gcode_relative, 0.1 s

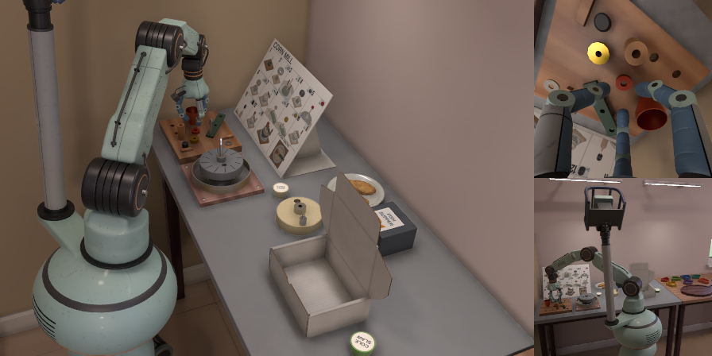R 477 396 81, 0 0 -100, 26 97 0, 38, tips 0 -27 147, 23 13 146, -23 13 146. Base. Camera -474 -962 1082, 55 58 -60, 74 -67 3

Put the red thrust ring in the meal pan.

G91 G1 X0.0 Y0.0 Z0.0 A0.0 B0.0 C0.0 S37.8
